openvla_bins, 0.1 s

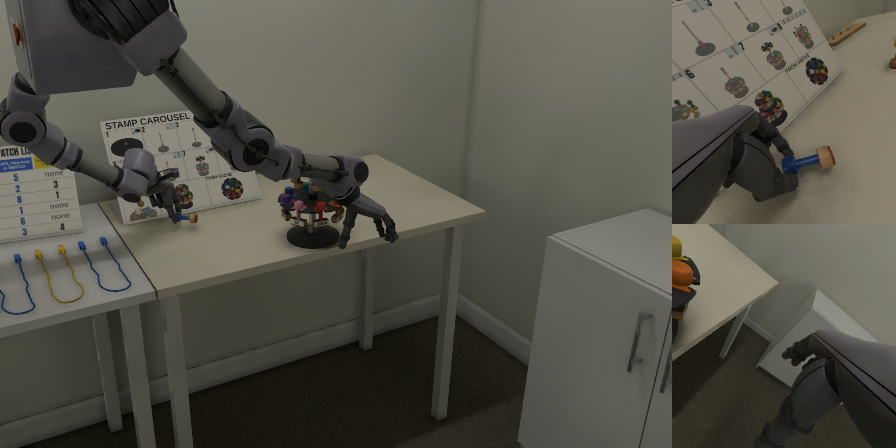R 68 37 1684, -1 91 41, 87 -19 45, 96, tips 15 -12 123, 26 105 124, 5 106 125, -16 106 122, -40 102 103. L -445 -23 1941, 25 88 41, 8 41 -91, 9, tips 14 -29 125, 22 -62 126, 5 -44 66, -12 -41 59, -27 -39 53. Base. Camera 1608, 1 -91 -41

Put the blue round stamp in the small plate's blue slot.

128 128 128 128 128 128 255 128 128 128 128 128 128 128 128 128 128 128 128 128 128 128 128 127 128 128 128 128 0 128 128 128 128 128 128 128 128 128 128 128 128 128 128 128 128 128 128
